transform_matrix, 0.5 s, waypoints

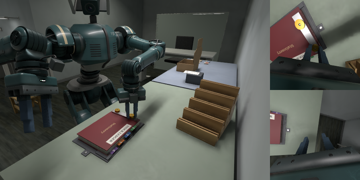R 467 -446 184, 40 -20 -90, 51 -77 39, 46. L 448 -107 55, 1 0 -100, 51 86 1, 22. Base. Camera 849 -502 410, -64 66 -39, 72 70 1
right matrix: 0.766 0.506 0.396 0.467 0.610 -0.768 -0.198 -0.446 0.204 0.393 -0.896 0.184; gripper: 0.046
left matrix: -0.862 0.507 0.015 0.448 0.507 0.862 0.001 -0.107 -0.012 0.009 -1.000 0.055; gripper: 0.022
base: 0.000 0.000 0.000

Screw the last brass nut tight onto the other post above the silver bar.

left matrix: -0.853 0.522 0.019 0.448 0.523 0.853 0.009 -0.107 -0.012 0.017 -1.000 0.055; gripper: 0.033
